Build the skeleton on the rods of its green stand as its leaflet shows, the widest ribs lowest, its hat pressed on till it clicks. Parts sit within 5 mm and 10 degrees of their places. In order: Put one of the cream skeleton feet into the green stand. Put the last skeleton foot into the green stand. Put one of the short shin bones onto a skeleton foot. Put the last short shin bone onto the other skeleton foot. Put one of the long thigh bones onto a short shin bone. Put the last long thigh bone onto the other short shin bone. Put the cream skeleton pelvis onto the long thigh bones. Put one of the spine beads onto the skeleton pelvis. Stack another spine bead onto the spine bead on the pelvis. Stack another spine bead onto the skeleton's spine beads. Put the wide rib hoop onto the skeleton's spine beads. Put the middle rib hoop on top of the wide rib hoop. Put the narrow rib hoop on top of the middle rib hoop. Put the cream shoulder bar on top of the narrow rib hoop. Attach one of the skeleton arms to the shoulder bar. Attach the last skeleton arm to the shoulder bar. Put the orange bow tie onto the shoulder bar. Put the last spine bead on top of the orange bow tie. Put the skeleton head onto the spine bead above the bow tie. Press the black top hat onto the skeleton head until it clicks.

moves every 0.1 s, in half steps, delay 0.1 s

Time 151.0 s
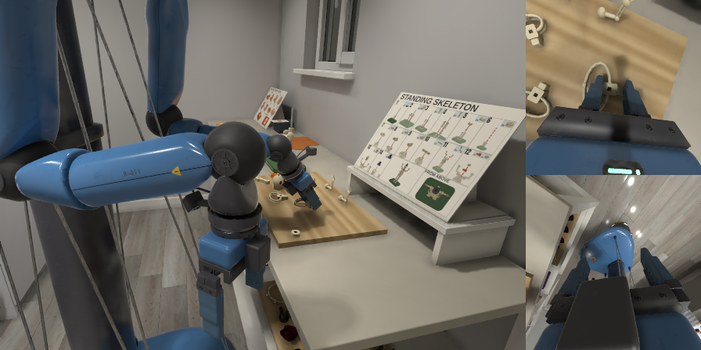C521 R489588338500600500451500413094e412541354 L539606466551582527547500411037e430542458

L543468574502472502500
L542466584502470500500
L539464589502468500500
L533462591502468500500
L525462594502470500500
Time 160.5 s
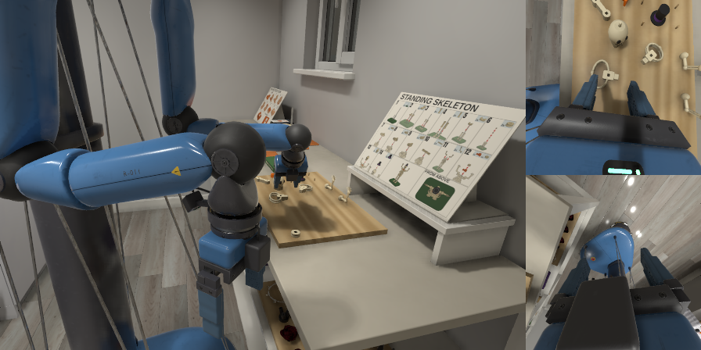C521 R489588338500600500451500413094e412541354 L517600485494581558599499512054e442543457

L496508502
L500502502
hold
hold
hold
L500506504
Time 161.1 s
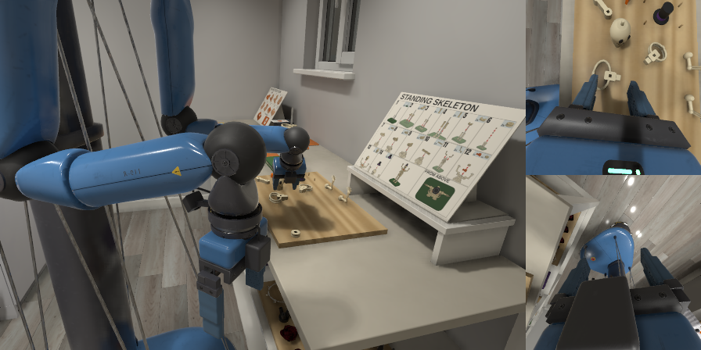C521 R489588338500600500451500413094e412541354 L516601485494582558599500512054e441543457

L499514508
L497524514498500502500
L496534520498502502500
L498536524
L496534522
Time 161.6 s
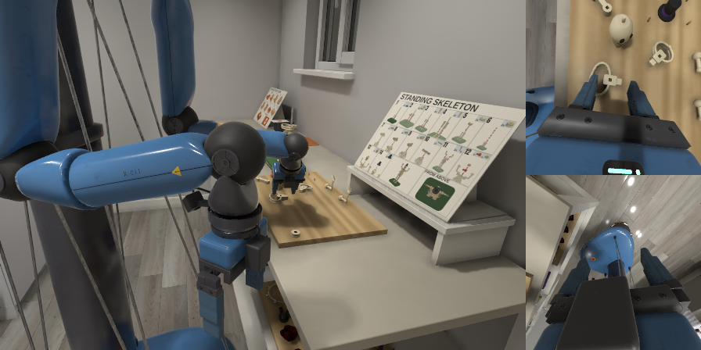C521 R489588338499600500451500413094e412541354 L516608489493582557599501511054e441543457

L498526516
L499516512
L501508508
L500504504
hold
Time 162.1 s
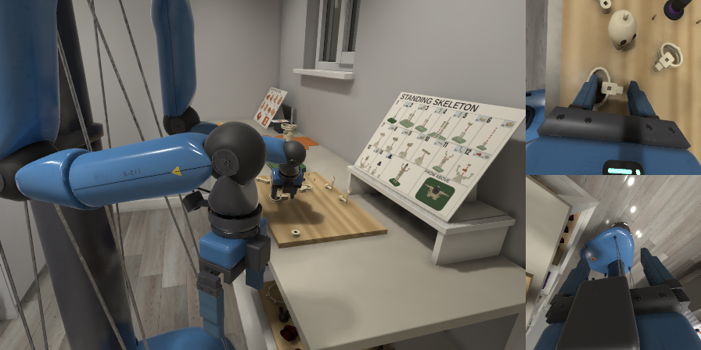C521 R489588338499600500451500413094e412541354 L515613493493582557599501511054e442543457

L500500500
L500500500500500500460
L500500500500500500460
L500500500500500500460
L500500500500500500460
L500500500500500500463
hold
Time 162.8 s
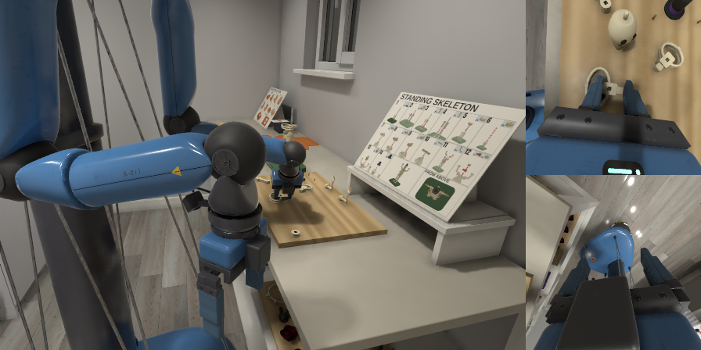C521 R489588338500600500451500413094e412541354 L515613493493582557599501511037e442543457

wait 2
L500490500
L500480502
L505468506
L515456515500498500500
L534450535498496500500
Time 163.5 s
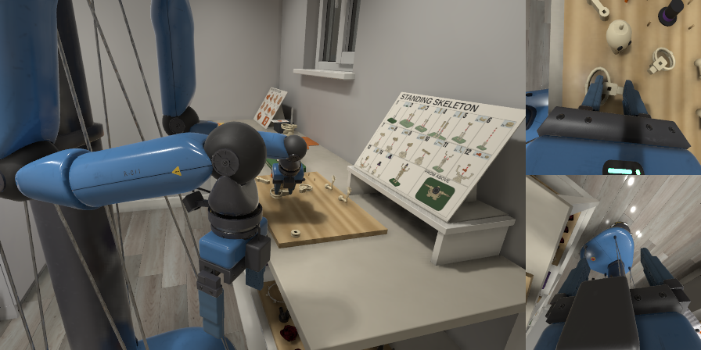C521 R489588338499600500451500413094e412541354 L516608494493582557599501511037e442543457

L549450554498496500500
L553452567498496500500
L551452575498494500500
L544450578
L536446581500496498500
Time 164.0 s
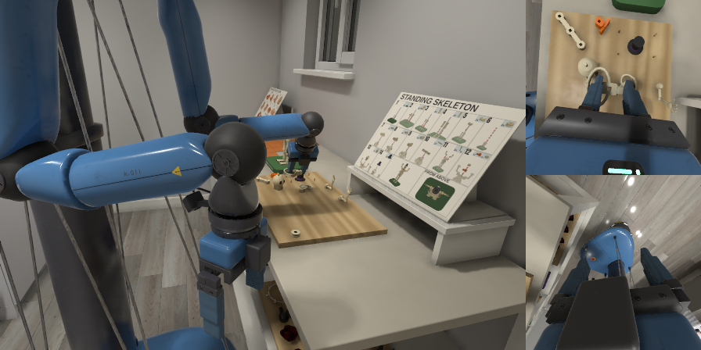C521 R489588338499600500451500413094e412541354 L529594511491584554599501515037e455543459

L528446584500496498500
L524444586500496500500
L518444587502496500500
L512444587502496500500
L504442586
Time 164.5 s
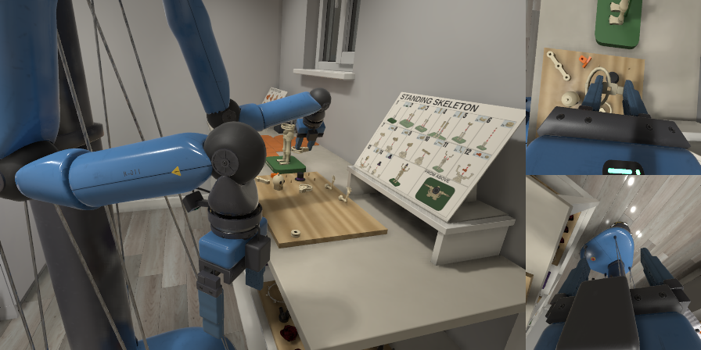C521 R489588338500600500451500413094e412541354 L536579534489584554598500519037e470540468

L500440586502496500500
L494440587
L488440586502498500500
L482440582502496502500
L480440580502496502500
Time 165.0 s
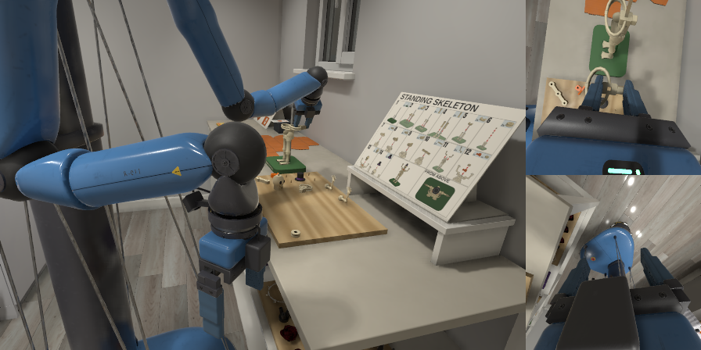C521 R489588338500600500451500413094e412541354 L535563558488583554598500522037e479534480

L479442578
L477448573504498500500
L478456566
L482464560502498502500
L489472553
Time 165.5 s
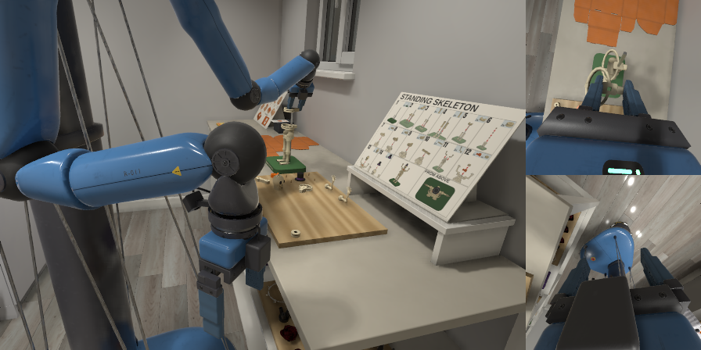C521 R489588338500600500451500413094e412541354 L529549579486582555597500524037e483528492

L494482547
L497492534502498500500
L500498522
L501498514
L501498508
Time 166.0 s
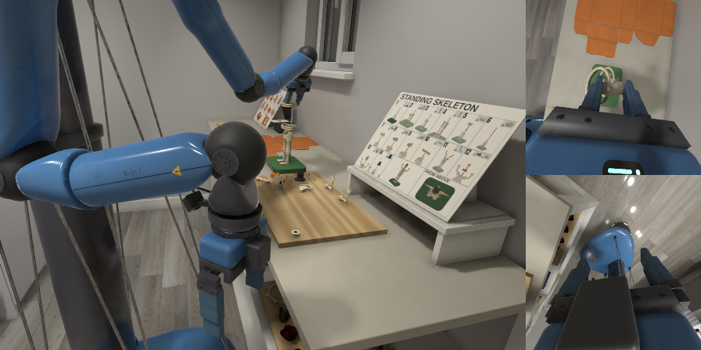C521 R489588338499600500451500413094e412541354 L528546589485581556597501525037e485522499

hold
hold
hold
L503500506
L505498514
L508498519
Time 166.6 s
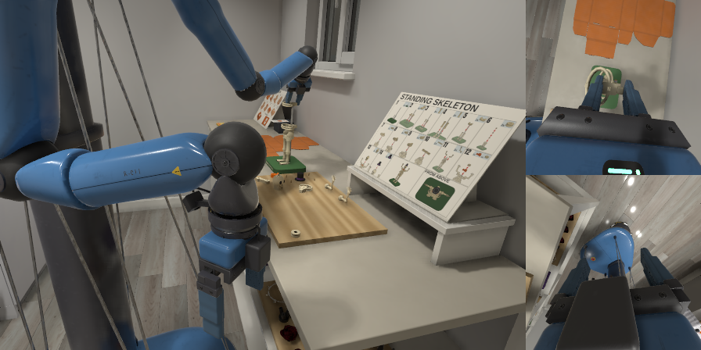C521 R489588338499600500451500413094e412541354 L529546590485581556597501525037e486522500

L508498523
L506504518
L503508510
L500510504
L500510500
